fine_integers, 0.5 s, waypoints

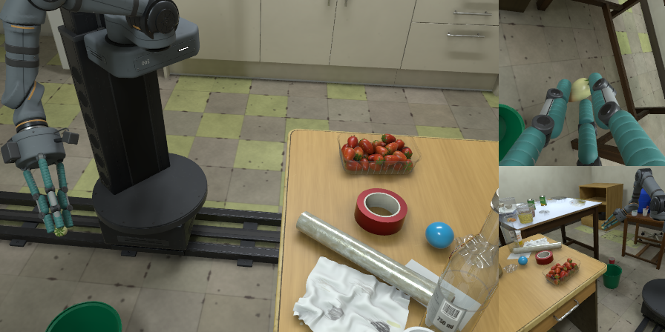R 452 -445 707, 73 -23 -64, 64 -10 77, 26. Base. Camera 1199 -597 1386, -57 53 -63, 68 73 0
45203,-44495,70651,18139,14739,6034,2602,0,0,0

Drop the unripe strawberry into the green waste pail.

48068,-43105,52152,19602,13475,7268,2060,0,-1,0
